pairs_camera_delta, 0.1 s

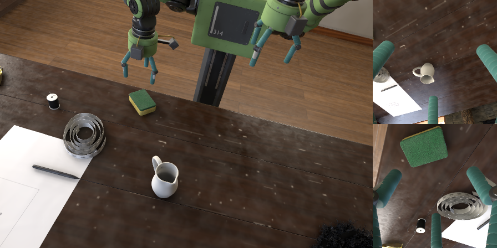R -143 -160 867, -16 65 74, 73 58 -35, 86. L 194 -169 681, -16 65 74, 97 24 -1, 102. Camera 730, 16 -65 -74

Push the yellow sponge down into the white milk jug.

R: position x=+8 y=+32 z=+47 rotation rx=-1.4 ry=+5.9 rz=+6.7 | L: position x=+0 y=+0 z=+0
